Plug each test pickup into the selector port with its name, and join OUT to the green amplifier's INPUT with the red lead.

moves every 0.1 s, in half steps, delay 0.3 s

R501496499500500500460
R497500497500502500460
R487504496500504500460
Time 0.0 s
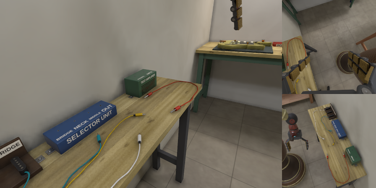C527 R575509343534591524558500418132e595383257

R467516496500510503500
R445528496500520506500
R424538497499530510460
R411544496500538511460
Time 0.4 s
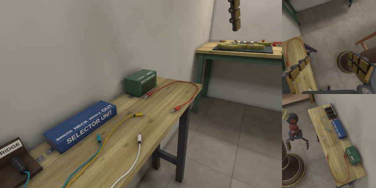C527 R572511343535591522555500416129e593384259

R405546493501540513460
R404548492501540513460
R405548493503540514460
R404548495504540513460
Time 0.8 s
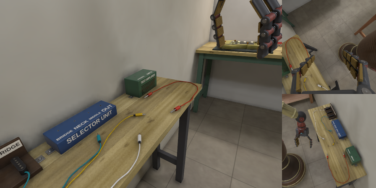C527 R554520343534593514532503405096e581389270

R402548493504540513460
R402548493504540513460
R402548493507540513467
R402546493507540513500
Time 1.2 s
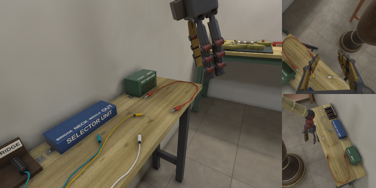C527 R537529342530595508507506400064e572395277

R402546493509540511500
R402548496509540511500
R402550496509542511500
R404550497510542510500
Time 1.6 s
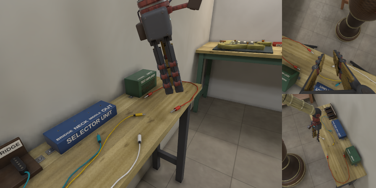C527 R514541342525597504475510404026e556407285

R404550495511542508500
R404550495511542508500
R404550495511542508500
R407552495513544507500
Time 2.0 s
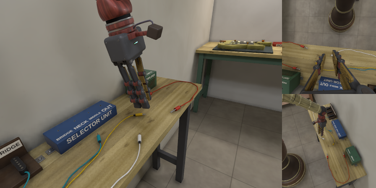C527 R494552342521598503448514416026e544418288

R409552497513544507500
R414552496513544507500
R424548497513540504500
R436544496511536503500
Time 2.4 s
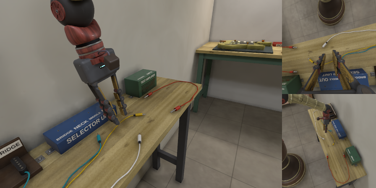C527 R476561341519598505427518434026e534429290

R453536499508528503500
R470528499506518503500
R484518499503508503500
R493510499503504503500
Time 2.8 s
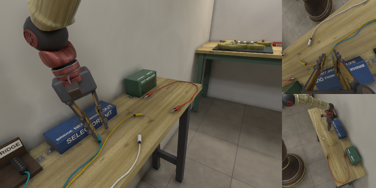C527 R460573341520598507411521460026e522447290

hold
R501500499
hold
hold
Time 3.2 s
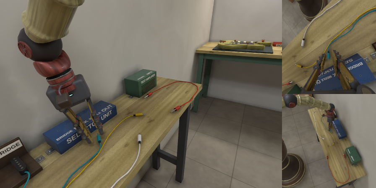C527 R458576341519598508409521464026e520450290

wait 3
R504494499
R504492499
hold
hold
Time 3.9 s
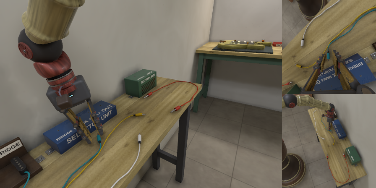C527 R458576341519598508409521464026e520450290

R503496497
hold
R503498497
R504504499
R507510499
R510516499499500499500
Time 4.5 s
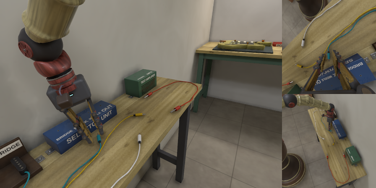C527 R458576341519598508409521464026e520450290

R510520499
R508522500
R506516500
R506510500
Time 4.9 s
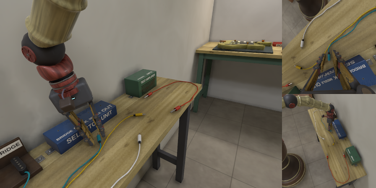C527 R459580341520598507409521464026e520452291

R504506499
hold
hold
R506506500500502500474
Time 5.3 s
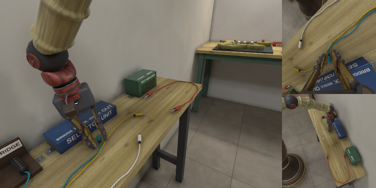C527 R460582341520598508409521464026e520453291

hold
R506506500
hold
hold
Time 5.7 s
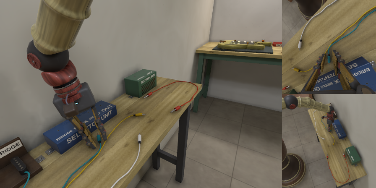C527 R460582341519598507409520464026e520453292

hold
hold
hold
hold
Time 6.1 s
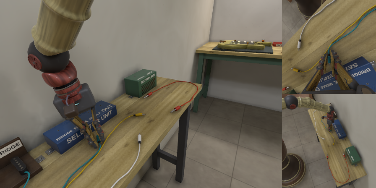C527 R459583341519598507409520465011e520454292

hold
hold
hold
hold
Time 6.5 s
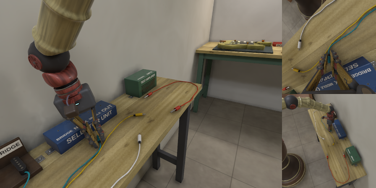C527 R460583341519598508409520465010e520454292

hold
R501490499500502500500
R497478497500506500500
R489458497499518501500
R483444494497530503500
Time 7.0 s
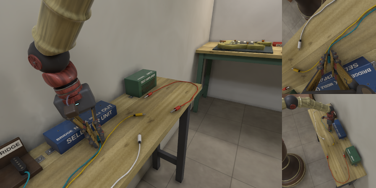C527 R460583341519598508409521465010e520453292

R480438497494542503500
R480444497490546504500
R479454499483548506500
R480464497477546506500
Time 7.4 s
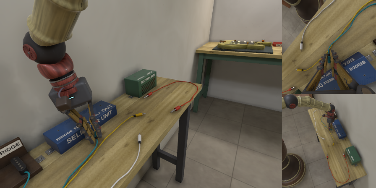C527 R458576341519598504405520476010e520451292

R482470499472546506500
R482472499470544510500
R483474497470544513500
R483474497470542516500
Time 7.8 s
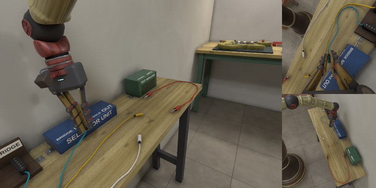C527 R453567341515598489401516506010e521451296

R483478497469542517500
R482482499470542518500
R482484499472542523500
R482484499473542524500
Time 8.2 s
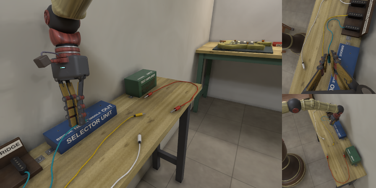C527 R448562341498593464407512536010e526454306

R484486499475542526500
R484486499476542527500
R484488499480542528500
R483488500482542530500
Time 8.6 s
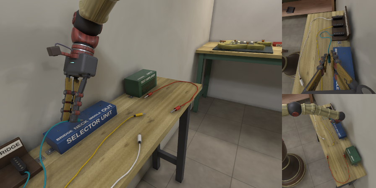C527 R444559341472582451420508559010e532452311

R483490500483540531500
R484492501485540533500
R486494503486540534500
R486494503489542534500
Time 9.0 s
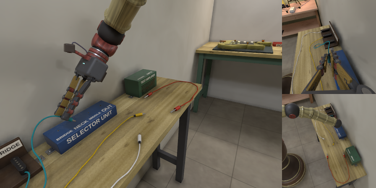C527 R440557341442566452439504579010e539449312

R487498501489542534500
R487498501492540534500
R487502501494540537500
R487502501497542537500
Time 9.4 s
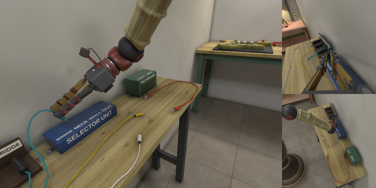C527 R437556343420549464460501592010e543450310

R489506500499542535500
R490506501500540534500
R493512501503536531500
R496516501504532527500
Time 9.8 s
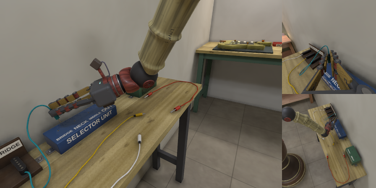C527 R434556344404525488487499599010e544456305

R499520499503522517500
R500518497501512510500
R501514496
R501512496
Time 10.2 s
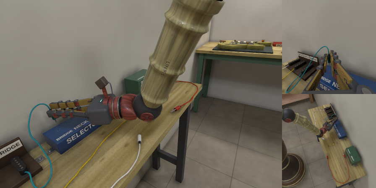C527 R432559345401502515515498599010e541469298

R501506496
R501504496
hold
R501498499
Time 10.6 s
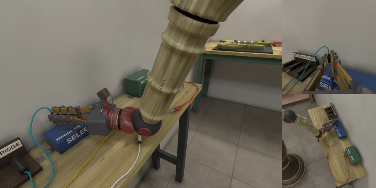C527 R431562345402500518518498598010e540472298

hold
hold
hold
hold
hold
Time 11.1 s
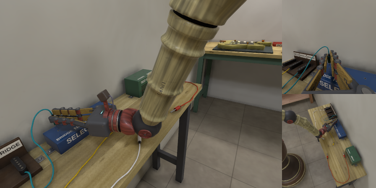C527 R432563345402500518518498598010e540473298

hold
R501498496
R501502496
R501508496
R501510496
R503512494
R503514494
R503516494499502499500
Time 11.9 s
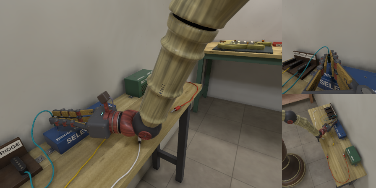C527 R431565345402500518518498598010e539475298

R506520494499502496500
R506528492499500493500
R510534490499498493500
R511538489497500492500
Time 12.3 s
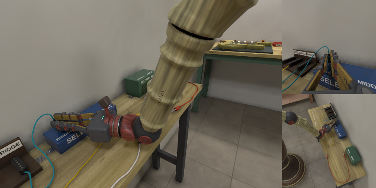C527 R432568345402499519519498598010e539477298

R511536489497500492500
R510538487497500489500
Re516524484
hold
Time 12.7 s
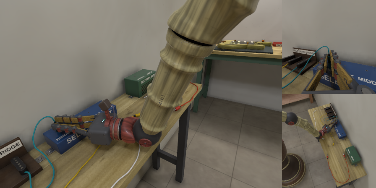C527 R432570345402500519519497598010e538479298

R513534487
hold
hold
R510524490496500493500
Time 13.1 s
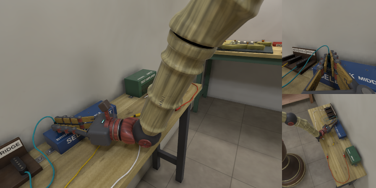C527 R431571345402500519519497598010e538480298

R507516493497498497500
R506506494499498499500
R503500497499500499500
R503496497499500499500
R503494497
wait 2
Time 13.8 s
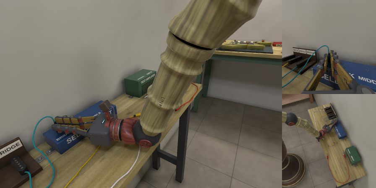C527 R431571345402499518518498598010e539481298

hold
R503494497500500500515
Re508520489
Re508520489
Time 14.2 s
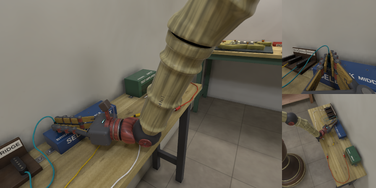C527 R431571345402500518518498598010e539480298

hold
hold
hold
hold
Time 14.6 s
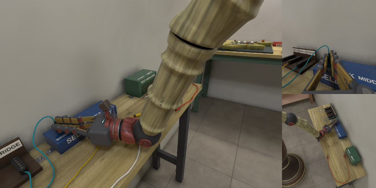C527 R431570345402500518518498598013e540480297

Re501516493
hold
hold
R511492494500498500500e508504497
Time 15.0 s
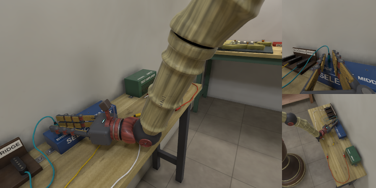C527 R431570345402500518518498598025e540480297

R523486494499494496500
R541478493499486487500
R555474490499476479500
R564474487500468472500
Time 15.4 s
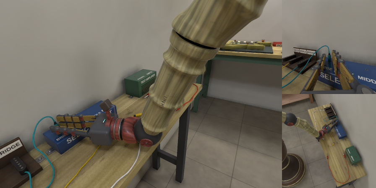C527 R433570344401500517517498599025e541480297

R564478487500462466500
R561484490503460463500
R558488490504458462500
R557490489508458463500
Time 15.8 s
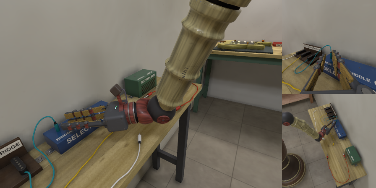C527 R444566342401516500500498600025e548468301

R555490493510458465500
R555496493513458465500
R552494493515458465500
R551496491518458465500
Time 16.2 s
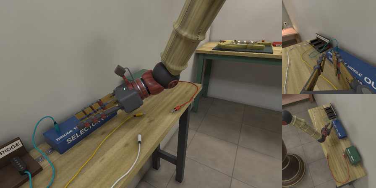C527 R456564340414543472468498595025e554451308

R549496493520458466500
R549500493523458469500
R548502494524458470500
R547500496527458473500
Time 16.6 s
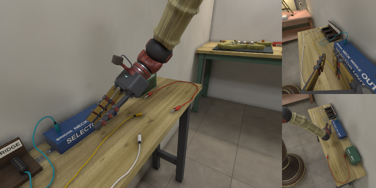C527 R466564339434563459446498584025e554445310

R545500497528458474500
R544502498530460476500
R542506497531460477500
R541508496534458480500
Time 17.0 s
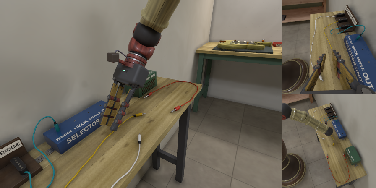C527 R476565338464583457422498562025e550437308

R540506497534458483500
R538508499535458487500
R535512499537460489500
R534518497537460491500
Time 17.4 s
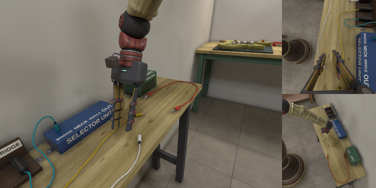C527 R483567338484593468409499541025e548433304

R530520499535462493500
R524522496530468496500
R517522497523476497500
R510518499513486499500
